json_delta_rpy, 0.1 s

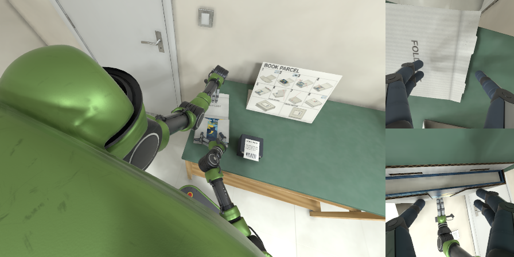R 446 209 47, 56 66 -50, -73 68 8, 96, tips 0 -57 145, 12 57 146, -12 55 147. L 724 385 33, -4 -3 -100, 84 54 -5, 99, tips 0 59 145, 12 -58 147, -12 -58 146. Base. Camera 80 42 809, 37 32 -87, 65 -76 0

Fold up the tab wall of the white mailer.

{"right": {"grip": 0.74}, "left": {"position": {"x": -0.8, "y": -0.7, "z": -4.0}, "grip": 0.85, "index": {"index_x": 0.0, "index_y": -1.0, "index_z": 0.0}}}
